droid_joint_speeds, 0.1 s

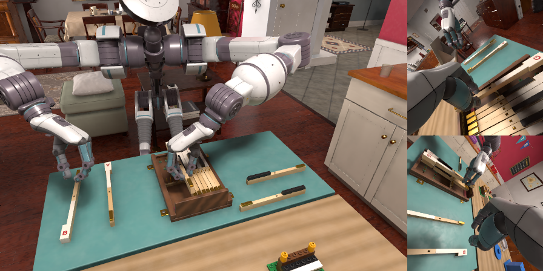R joints 143 63 -102 106 102 -47 -36, 786 -251 158, 34 -7 -94, 34 94 5, 20, tips 21 38 153, 29 78 155, 6 78 154. L joints 140 44 -106 101 114 -45 -35, 763 56 100, 13 -1 -99, -17 99 -4, 7, tips 22 -45 154, 31 -71 156, 6 -72 154. Torso joints 285. Base. Camera 1414 -12 651, -83 16 -54, 18 98 1

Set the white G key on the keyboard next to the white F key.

[0.00, 0.02, 0.00, 0.01, 0.01, 0.00, -0.01, 0.83, 0.000, 0.000, 0.000, 0.000, 0.000, 0.000, 0.000, 0.000, 0.000, -0.05, 0.04, -0.02, 0.06, -0.11, 0.10, 0.01, 1.00, 0.000, 0.000, 0.000, 0.000, 0.000, 0.000, 0.000, 0.000, 0.000, 0.000, 0.000, 0.000, 0.00]
